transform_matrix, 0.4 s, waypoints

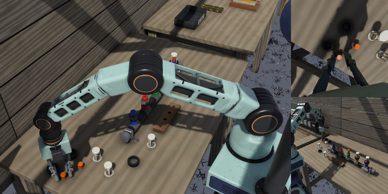R 571 327 31, 0 1 -100, -59 -81 0, 33. Base. Camera -74 765 1004, 41 -63 -65, -84 -54 -1
matrix: 0.810 -0.586 0.001 0.571 -0.586 -0.810 0.006 0.327 -0.003 -0.005 -1.000 0.031; gripper: 0.033
base: 0.000 0.000 0.000

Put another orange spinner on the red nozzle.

matrix: 0.810 -0.586 0.001 0.571 -0.586 -0.810 0.005 0.326 -0.002 -0.005 -1.000 0.031; gripper: 0.017
